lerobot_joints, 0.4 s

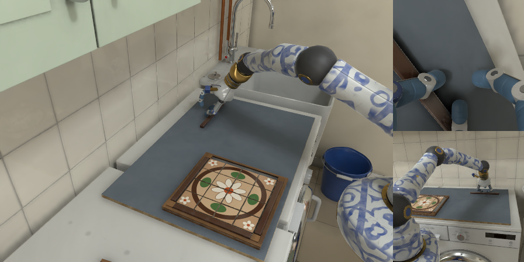R joints 2 64 -44 66 79 47 -9, 745 -233 37, 57 2 -82, 44 -85 28, 33, tips 0 -25 147, 21 12 147, -20 13 146. Torso joints 519. Base. Camera 307 768 651, 36 -75 -55, -90 -44 2
{"j1.pos": 1.8, "j2.pos": 63.9, "j3.pos": -44.1, "j4.pos": 66.2, "j5.pos": 79.0, "j6.pos": 46.8, "j7.pos": -8.8, "grip.pos": 23, "thumb_x.pos": 0.0, "thumb_y.pos": -24.5, "thumb_z.pos": 146.7, "index_x.pos": 21.4, "index_y.pos": 12.4, "index_z.pos": 146.8, "middle_x.pos": -20.3, "middle_y.pos": 13.3, "middle_z.pos": 146.1, "t1.pos": 518.5, "forward.pos": 0.0, "left.pos": 0.0, "turn_left.pos": 0.0}

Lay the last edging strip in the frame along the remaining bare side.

{"j1.pos": 0.1, "j2.pos": 56.3, "j3.pos": -43.1, "j4.pos": 82.5, "j5.pos": 83.2, "j6.pos": 44.8, "j7.pos": -21.6, "grip.pos": 25, "thumb_x.pos": 0.0, "thumb_y.pos": -24.8, "thumb_z.pos": 146.8, "index_x.pos": 21.6, "index_y.pos": 12.5, "index_z.pos": 146.9, "middle_x.pos": -22.8, "middle_y.pos": 11.8, "middle_z.pos": 147.1, "t1.pos": 518.2, "forward.pos": 0.0, "left.pos": 0.0, "turn_left.pos": 0.0}
